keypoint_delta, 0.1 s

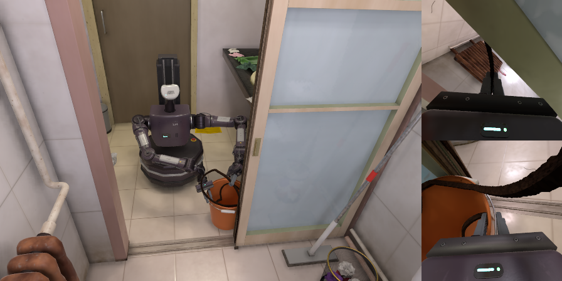R 47 1314 1235, 37 71 -60, -91 14 -40, 20. L 165 1072 1142, -30 9 -95, 58 -77 -26, 4. Camera 1556, 2 56 83, 100 -4 0

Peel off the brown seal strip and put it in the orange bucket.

R500500501496500496505499500 L476495492495509503500502502
